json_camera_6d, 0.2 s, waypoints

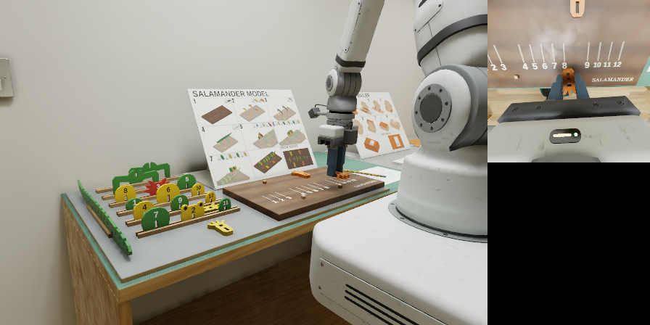R 240 22 842, -3 97 24, 75 -14 64, 22. Base. Camera 293, 2 -97 -24
{"arm": {"position": [0.240, 0.022, 0.842], "rotation": [-0.656, -0.196, 0.729, 0.755, -0.138, 0.641], "gripper": 0.022}, "base": [0.000, 0.000, 0.000]}

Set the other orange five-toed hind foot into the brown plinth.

{"arm": {"position": [0.251, 0.031, 0.853], "rotation": [-0.613, -0.211, 0.762, 0.790, -0.135, 0.598], "gripper": 0.000}, "base": [0.001, 0.000, 0.000]}
